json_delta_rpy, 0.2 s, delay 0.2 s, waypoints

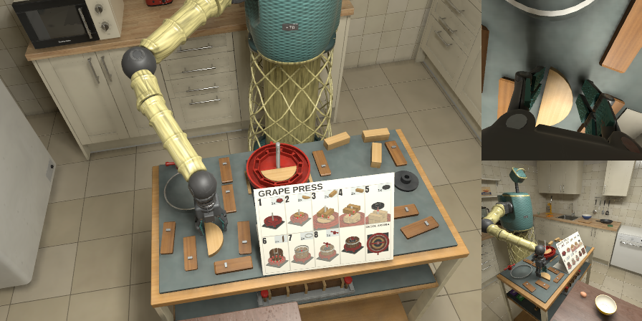R 877 -240 899, 1 0 -100, -28 96 0, 68. Base. Camera 1598 35 2110, -64 -13 -76, -11 99 -8

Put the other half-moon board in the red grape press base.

{"arm": {"position": {"x": -0.1, "y": -0.1, "z": -0.1}, "rotation": {"roll": 0.1, "pitch": -0.1, "yaw": -0.6}, "grip": 0.41}, "base": {"forward": 0.1, "left": 0.0, "turn_left": 0.0}}
